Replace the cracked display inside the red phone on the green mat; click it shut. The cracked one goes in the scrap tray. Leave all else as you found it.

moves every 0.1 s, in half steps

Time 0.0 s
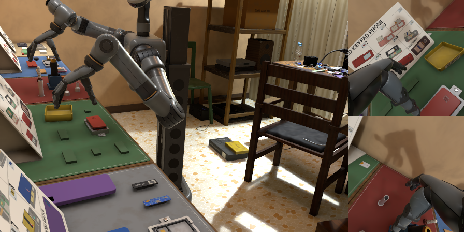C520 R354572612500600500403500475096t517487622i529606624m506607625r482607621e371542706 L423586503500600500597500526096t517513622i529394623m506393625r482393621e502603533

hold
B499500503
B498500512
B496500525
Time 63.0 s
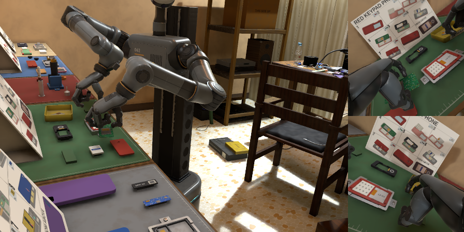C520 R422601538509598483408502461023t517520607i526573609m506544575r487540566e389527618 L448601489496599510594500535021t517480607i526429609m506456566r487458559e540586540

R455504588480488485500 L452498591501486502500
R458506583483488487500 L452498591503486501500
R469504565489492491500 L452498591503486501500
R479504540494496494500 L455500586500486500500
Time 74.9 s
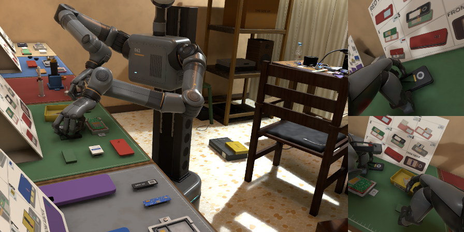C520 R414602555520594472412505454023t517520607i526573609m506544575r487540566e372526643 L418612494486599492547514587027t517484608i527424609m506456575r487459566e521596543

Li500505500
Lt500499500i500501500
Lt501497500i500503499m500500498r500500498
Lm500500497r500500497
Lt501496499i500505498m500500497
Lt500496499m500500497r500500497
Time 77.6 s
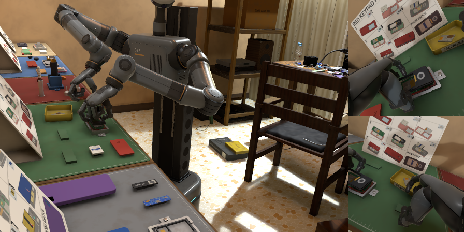C520 R414602555520594472412505454023t517520607i526573609m506544575r487540566e372526643 L437606511499600500579500562026t517483608i527425609m506456564r487458557e539592542

hold
hold
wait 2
L500504500500498500500t501492499i499508498m500499500r500499500
L501508502t501490498i499510497
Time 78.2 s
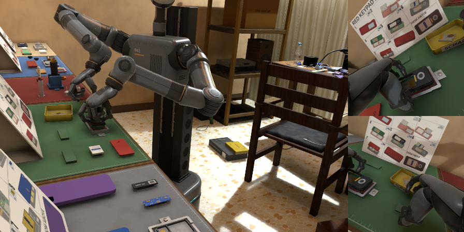C520 R414602555520594472412505454023t517520607i526573609m506544575r487540566e372526643 L437606511499600500578500562026t517483608i527425609m506456564r486458557e539592543

L501514502500498500500
L501516502
L500516500m500500499
L500514500
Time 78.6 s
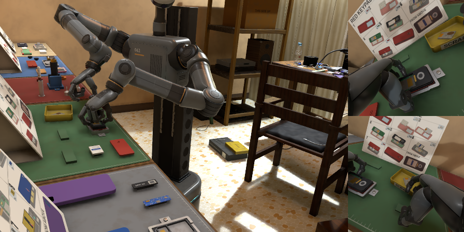C520 R414602555520594472412505454023t517520607i526573609m506544575r487540566e372526643 L437609511499600500578501563026t517483608i527425609m506455564r486457557e540593543

L500518500
L500524500
L500530500
L500534500
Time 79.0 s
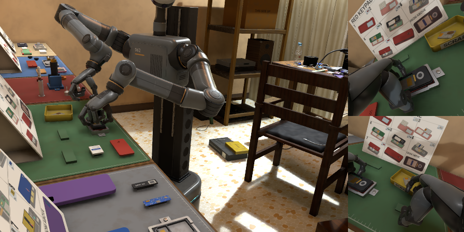C520 R414602555520594472412505454023t517520607i526573609m506544575r487540566e372526643 L437610511498600499578502563026t516482607i527425608m506455563r486457557e540594544

hold
L499532498
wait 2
L499516498
L499502498
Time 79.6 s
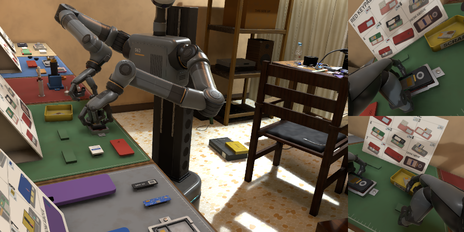C520 R414602555520594472412505454023t517520607i526573609m506544575r487540566e372526643 L437610511499600500578501563026t516482607i527425608m506455563r486457557e540594544

L499496498
L499494498
hold
hold
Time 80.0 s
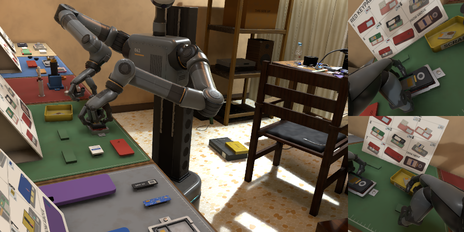C520 R414602555520594472411505454023t517520607i526573609m506544575r487540566e372526643 L437609511499600500578500563026t516483608i527426609m506455563r486457557e540593543

L500498500
hold
hold
hold
hold
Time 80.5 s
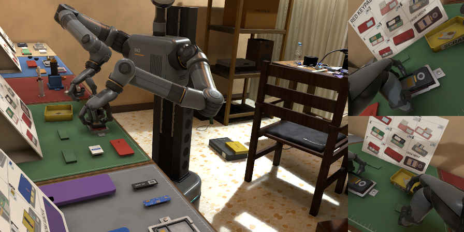C520 R414602555520594472411505454023t517520607i526573609m506544575r487540566e372526643 L437609511499600500578500563026t516483608i527426609m506455563r486457557e540593543

L500504500
L500506500
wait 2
Lt501495499i500505499
Lt500500501i500501500
Lt500501500i500499500
Lt500502500i500498500
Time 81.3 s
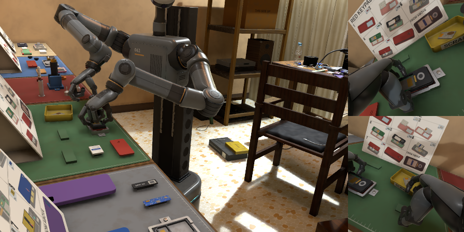C520 R414602555520594472412505454023t517520607i526573609m506544575r487540566e372526643 L437609511499600500578501563026t516483608i527425609m506455563r486457557e540593543

Lt500503500i500497500
hold
hold
Li500499500m500501504r500501504
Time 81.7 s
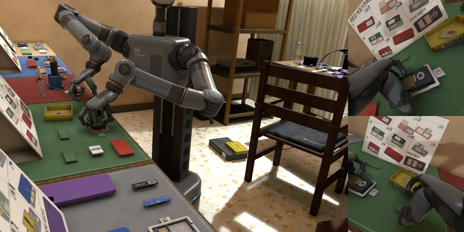C520 R414602555520594472412505454023t517520607i526573609m506544575r487540566e372526643 L437609511499600500578500563031t516486608i527422609m506455563r486457557e540593543

Lt501500500m500500506r500501505
Lm500499507r500501505
Lm500500506r500501505
Lm500501505r500501504
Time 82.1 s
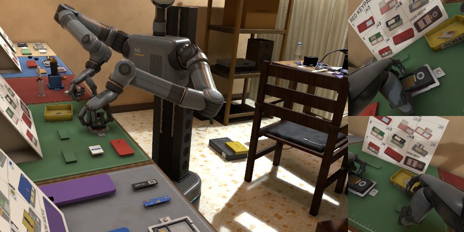C520 R414602555520594472412505454023t517520607i526573609m506544575r487540566e372526643 L437609511499600500578500563031t517486608i527422609m506456572r487459564e540593543

Lm500501504r500501504
L500496500
L500490500
L500482500
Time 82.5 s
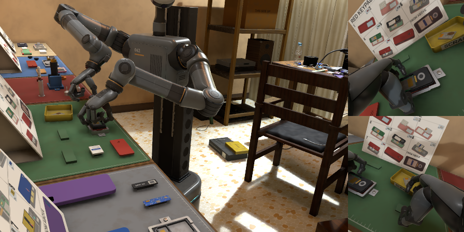C520 R414602555520594472411505454023t517520607i526573609m506544575r487540566e372526643 L437608511499600500578500563030t517486608i527422609m506456575r487460567e540593543

L501476502
L501470491
L506464473
L511470450
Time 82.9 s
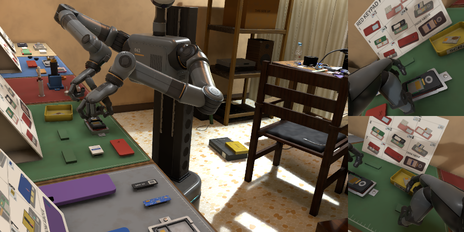C520 R414602555520594472411505454023t517520607i526573609m506544575r487540566e372526643 L438601507499600500578500563030t517486608i527422609m506456575r487460567e539590542

L516486427
L518496414
L520500412498502501500
L520502413
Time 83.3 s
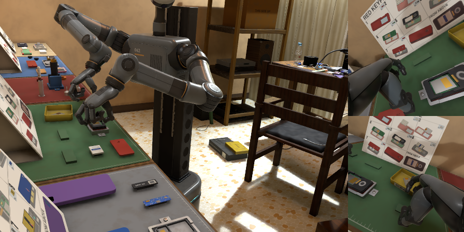C520 R414602555520594472411505454023t517520607i526573609m506544575r487540566e372526643 L442600488499600500579500562030t517486608i527422609m506456575r487460567e537587540

L520500413
L520500412
L520500412498500501500
L516508425
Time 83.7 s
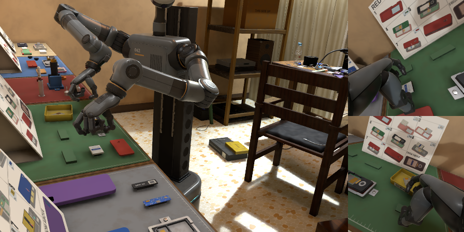C520 R414602555520594472411505454023t517520607i526573609m506544575r487540566e372526643 L446601470499600500579500561030t517486608i527422609m506456575r487460567e533583538

L511524450
L506532475
L503524491
L501514497498500501500
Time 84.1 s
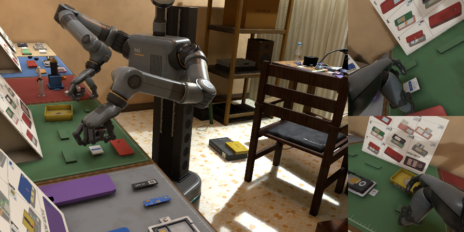C520 R414602555520594472412505454023t517520607i526573609m506544575r487540566e372526643 L447606464499600500579501561030t517486608i527422609m506456575r487460567e530583537

hold
hold
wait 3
Lt500495499i499505500
Lt500497500i500503500r500500499
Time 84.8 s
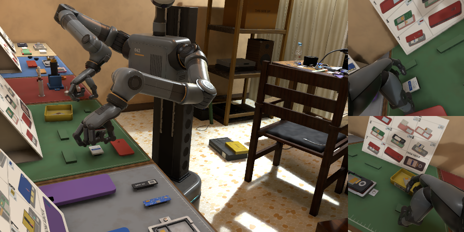C520 R414602555520594472412505454023t517520607i526573609m506544575r487540566e372526643 L447607464499600500579501561029t517485608i527423609m506456575r487460567e530583538

Lr500501500
Lt500499500i500501500r500501500
Lt501496499i500505499m500500498r500500499
Lt500500499i500501500m500500501r500499500
Lt500496499i500504499m500500499r500499499
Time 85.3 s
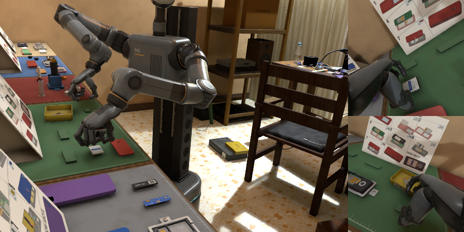C520 R414602555520594472411505454023t517520607i526573609m506544575r487540566e372526643 L447607464499600500579501561023t517481607i526428608m506456574r487460566e531583538

Lt500500501i500499500m500500501r500500501
L500506500t500500501
L499516503i500498501
L499522503500498500500
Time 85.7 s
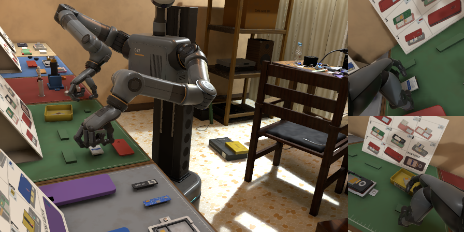C520 R414602555520594472412505454023t517520607i526573609m506544575r487540566e372526643 L447609465499600500579501562022t517481608i526427609m506456575r487460567e531584538

L500522500
L500516500
hold
hold
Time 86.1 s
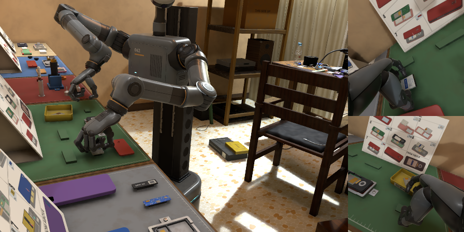C520 R414602555520594472412505454023t517520607i526573609m506544575r487540566e372526643 L447612465499600499578501562023t517481608i526427609m506456575r487460567e531585538

hold
Lt500495500i500505500
hold
Li500505500
Lt500502500i500501500
Lt500500499i500502499m500500499r500500499
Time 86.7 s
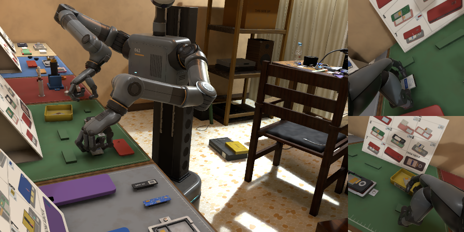C520 R414602555520594472412505454023t517520607i526573609m506544575r487540566e372526643 L447612465499600499578501562018t517478608i526431609m506456575r487460567e531585538

Lt501498498i500504498m500500497r500500497
hold
Lt501496499i500504499m500500497r500500497
Lt500497500m500500497r500500497
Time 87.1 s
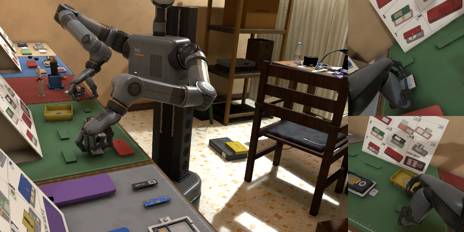C520 R414602555520594472412505454023t517520607i526573609m506544575r487540566e372526643 L447612465499600499578501562016t518477607i526432609m506456571r487460563e531585538

Lm500500497r500500497
Lm500500497r500500497
L500498500m500500497r500500497
L500492500
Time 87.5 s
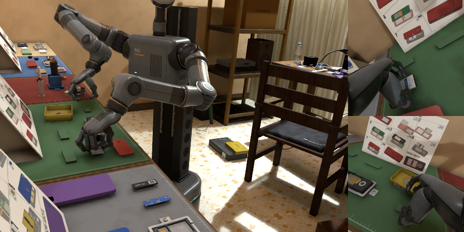C520 R414602555520594472412505454023t517520607i526573609m506544575r487540566e372526643 L447611465499600500578501562016t517477608i526432609m506456567r487460559e531585538

L500482500m500500498r500499499
L500474500t500496499i499505499m500499498
L499464504
L497452516r500499499e506478494
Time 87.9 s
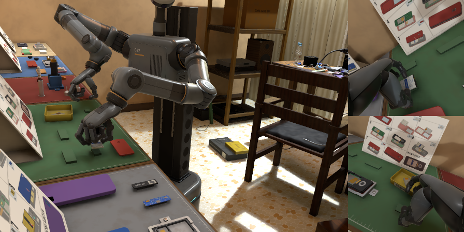C520 R414602555520594472412505454023t517520607i526573609m506544575r487540566e372526643 L447605465499600500578501562016t517477608i526433609m506455565r487459559e531583538

L491456537
L485478564
L483496583
L482502588
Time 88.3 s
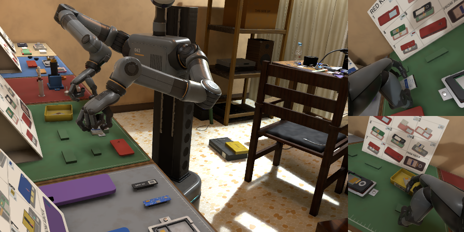C520 R414602555520594472412505454023t517520607i526573609m506544575r487540566e372526643 L444600480499600499578502562016t517477608i526433609m506455565r487458558e535584538

L480502588
L480502587
L480502588502502499500
L480502588
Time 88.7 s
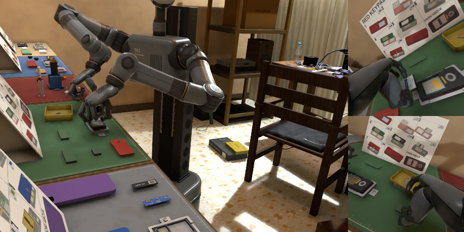C520 R414602555520594472412505454023t517520607i526573609m506544575r487540566e372526643 L440601499499600499578502562016t517477608i526433609m506455565r487458558e539588540

L482506580
L485516564502500499500
L491522543
L495520518
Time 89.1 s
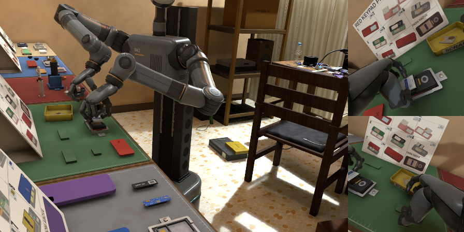C520 R414602555520594472411505454023t517520607i526573609m506544575r487540566e372526643 L437604511499600499578501562016t517477608i526433609m506455565r487458558e539591542

L499512503
L500506500
hold
hold
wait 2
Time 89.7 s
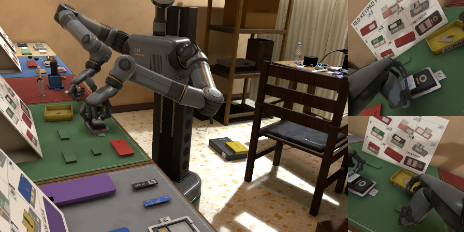C520 R414602555520594472412505454023t517520607i526573609m506544575r487540566e372526643 L437605511499600500578501562016t517477608i526433609m506455565r487458558e539592542

L500500500500498500500
L500502500500496500500
L500508500
L500512500
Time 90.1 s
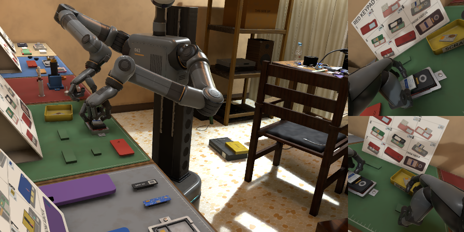C520 R414602555520594472412505454023t517520607i526573609m506544575r487540566e372526643 L437606511499600500577501563016t517477608i526433609m506455565r487458558e539592543

L500512500
L500510500
L500508500
hold
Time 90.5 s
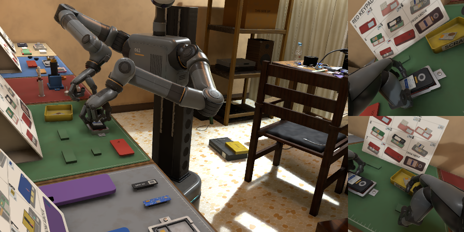C520 R414602555520594472412505454023t517520607i526573609m506544575r487540566e372526643 L437608511499600500577501563016t517477608i526433609m506455565r487458558e539593543

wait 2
Lt501498499i500502499
Lt500501500i500499500
hold
Lt500502500i500498500
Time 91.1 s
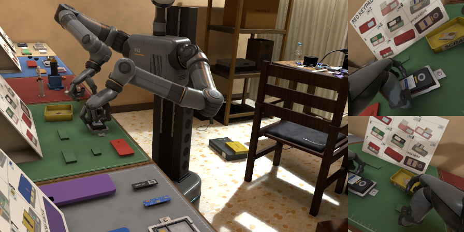C520 R414602555520594472412505454023t517520607i526573609m506544575r487540566e372526643 L437608511499600500577501563017t517477608i526432610m506455565r487458558e540593543

Lt500503500i500498500
Lt500504500i500496500
Lt500504500i500496500
Lt500501500i500496500
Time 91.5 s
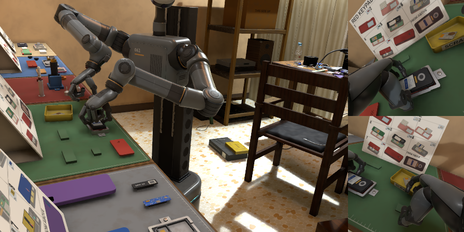C520 R414602555520594472412505454023t517520607i526573609m506544575r487540566e372526643 L437608510499600500577501563023t516481608i526428609m506455565r487458558e540593543

Li500497500
hold
Lm500500502r500500501
hold
Li500501500
hold
Lt500501500i500499500r500501501
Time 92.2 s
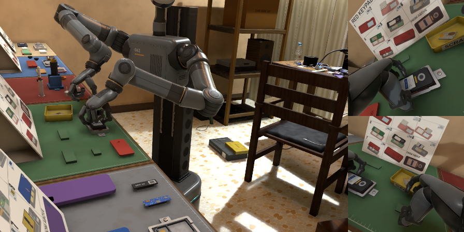C520 R414602555520594472411505454023t517520607i526573609m506544575r487540566e372526643 L437608510499600500577501563024t517481608i526426609m506455567r487458559e540593543

L500494500t500505500i500495500m500501504r500501504
L500488500m500501505r500501505
L500482500i500497500m500500505r500501505
L500476500t501501500m500500504r500500504
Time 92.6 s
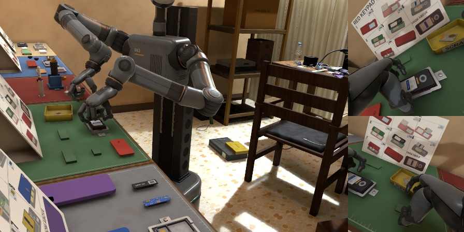C520 R414602555520594472411505454023t517520607i526573609m506544575r487540566e372526643 L437605510499600500577501563030t517485608i527422609m506456572r487460564e539592543

L509472489m500500503
L522470472
L537478452r500500501
L547492438500502500500
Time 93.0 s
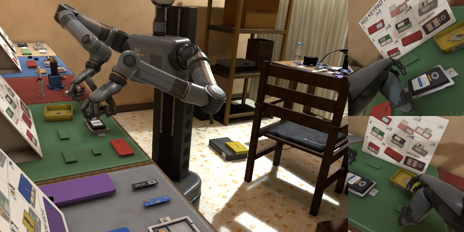C520 R414602555520594472412505454023t517520607i526573609m506544575r487540566e372526643 L443600503499600500578501563030t517485608i527422609m506456575r487459566e541589542

L554500432
L555500430
L555500430
L554500428
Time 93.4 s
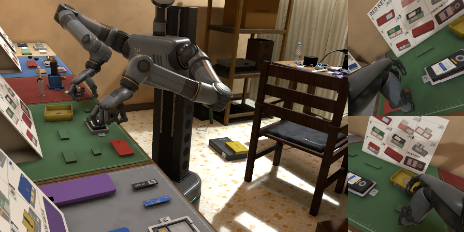C520 R414602555520594472412505454023t517520607i526573609m506544575r487540566e372526643 L455600488499600500578501562030t517485608i527422609m506456575r487459567e547587543

L553502430498502501500
L553504430
L541514447
L522530472
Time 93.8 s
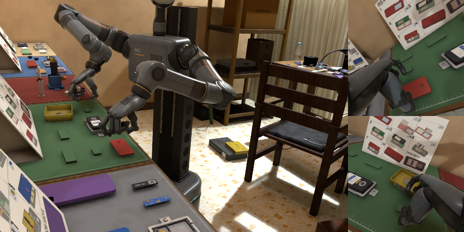C520 R414602555520594472412505454023t517520607i526573609m506544575r487540566e372526643 L464603475498600499579502562030t517485608i527422609m506456575r487459567e550585543

L509536489
L503526497
L500514500
hold
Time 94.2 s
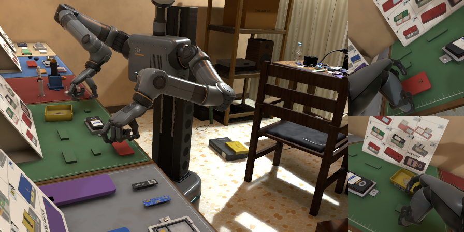C520 R414602555520594472412505454023t517520607i526573609m506544575r487540566e372526643 L465608474499600499579502562030t517485608i527422609m506456575r487459567e550587544

hold
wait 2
L503508501
L503518503
L503520501
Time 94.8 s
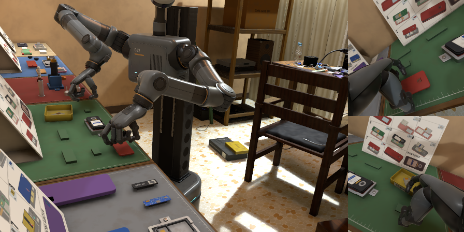C520 R414602555520594472412505454023t517520607i526573609m506544575r487540566e372526643 L465610474499600499579502562030t517485608i527422609m506456575r487459567e551588544

L500518500
L500510500
hold
L500498500500502500500
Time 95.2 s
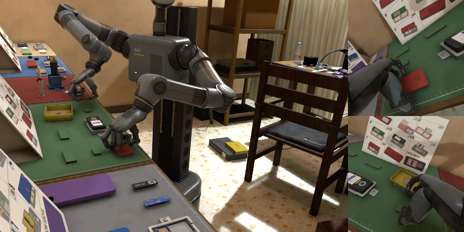C520 R414602555520594472412505454023t517520607i526573609m506544575r487540566e372526643 L465612474499600499579502562030t517485608i527422609m506456575r487459567e551589545

hold
L500500500
Lt500497500i500503500
Lt500495500i500505500
hold
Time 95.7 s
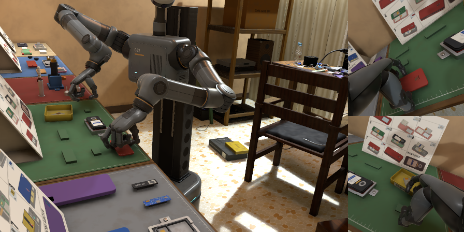C520 R414602555520594472412505454023t517520607i526573609m506544575r487540566e372526643 L465612474499600499579502561027t517483608i527424609m506456575r487459567e551589545

Lt500500499i500501500
Lt500498499i500503499m500500499r500500499
Lt500497499m500500497r500500497
Lt500496500i499504499
Lm500500497r500500497
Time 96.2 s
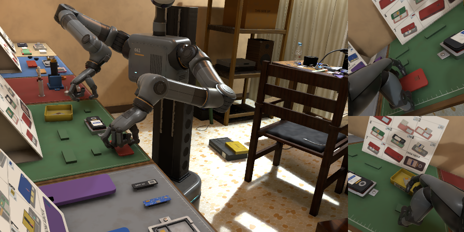C520 R414602555520594472412505454023t517520607i526573609m506544575r487540566e372526643 L465612474499600499579502561026t517483607i527425609m506456572r487459564e551589545

Li500504499m500500497r500500497
Lt501496499m500500497r500500497
Lm500500497r500500497
L500500500
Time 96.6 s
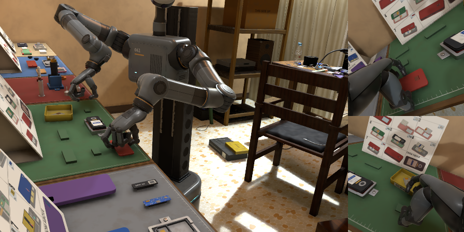C520 R414602555520594472412505454023t517520607i526573609m506544575r487540566e372526643 L465612474499600499579502561026t517482608i527425609m506456568r487459561e551589545

L500494500
L500488500m500500499r500499499
L500478500
L499470503t500495499i499505498m500499498r500499498
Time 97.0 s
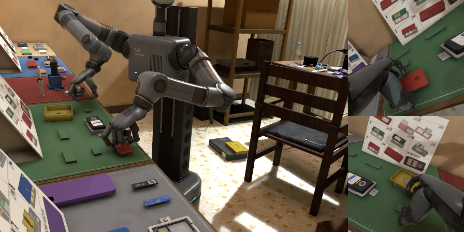C520 R414602555520594472412505454023t517520607i526573609m506544575r487540566e372526643 L465609474499600499579502561026t517482608i527425609m506456567r487459559e551588544

L494456508e499480492
L487446517m500500497r500499498e496476489
L469462540
L453488562
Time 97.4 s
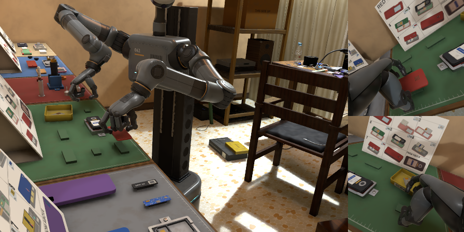C520 R414602555520594472412505454023t517520607i526573609m506544575r487540566e372526643 L462600479499600499579502561026t517482608i527425609m506455564r486458557e550584543

L446500572
L446502572
L444502575
L444500575502500499500
